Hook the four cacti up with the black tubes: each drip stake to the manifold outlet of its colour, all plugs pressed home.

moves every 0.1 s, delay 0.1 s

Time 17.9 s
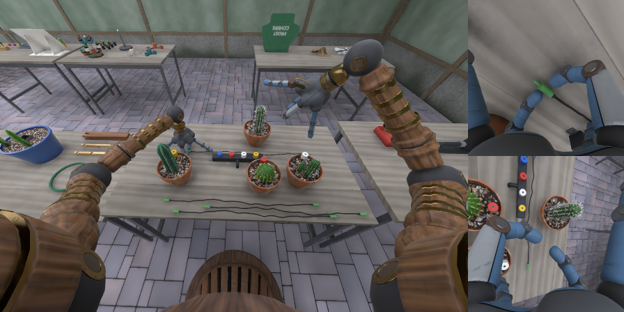C551 R552596389460583538562494578025t500478663i644500659m500522663r356500659e642597304 L425684410500600500503500600025t500522663i646500658m500478663r354500657e373615319

L499499499
hold
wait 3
L500500499t500495500m500505500
hold
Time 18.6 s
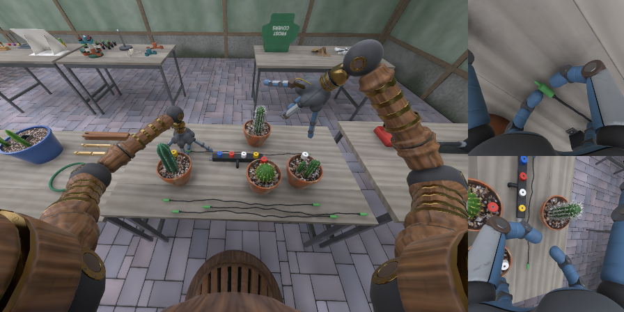C551 R552596389460583538562494578025t500478663i644500659m500522663r356500659e642597304 L425684410500600500503500600023t500521663i646500658m500479663r354500657e373615319

L500501499t500495500
Lt500495500m500505500
hold
Lt500501500m500500501
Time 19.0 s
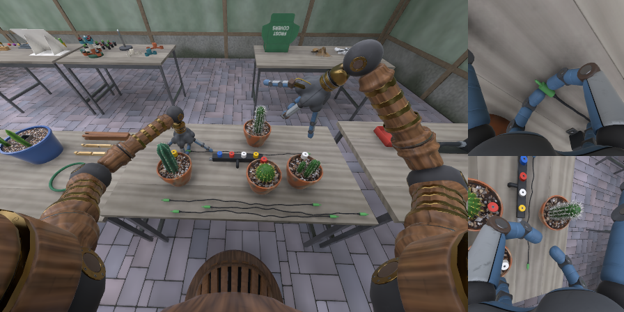C551 R552596389460583538562494578025t500478663i644500659m500522663r356500659e642597304 L425685410500600500503500600011t500515663i646500658m500484662r354500657e373615319

Lt500497498i498500502m500504497r502500502
Lt500494496i493500506m500509494r507500506
Lt500492495m500511492
Li492500506r507500506
Li492500506r508500506
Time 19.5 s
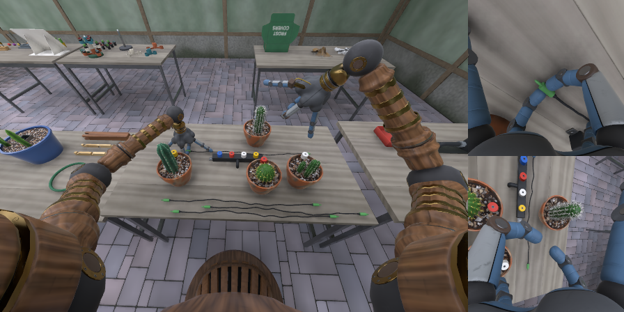C551 R552596389460583538562494578025t500478663i644500659m500522663r356500659e642597304 L425685410500600500503500600008t500514662i641500662m500486661r355500659e373615318

Li492500506
Li492500506r508500506
hold
L500499499i492500506r508500506
